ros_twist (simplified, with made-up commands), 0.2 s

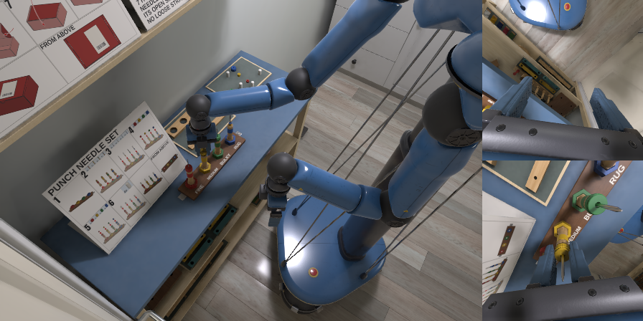R 579 -73 134, 0 0 -100, -99 -13 0, 24. L 353 161 183, 0 0 -100, 0 100 0, 94. Base. Camera 472 628 1143, -2 -55 -84, -100 -1 3

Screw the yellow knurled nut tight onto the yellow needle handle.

right_twist: {linear: {x: -0.004, y: -0.005, z: -0.001}, angular: {x: 0.00, y: 0.00, z: -2.08}}
right_gripper: {position: 0.012}
left_twist: {linear: {x: 0.000, y: 0.000, z: 0.000}, angular: {x: 0.00, y: 0.00, z: 0.00}}
left_gripper: {position: 0.094}
cmd_vel: {linear: {x: 0.000, y: 0.000}, angular: {z: 0.00}}
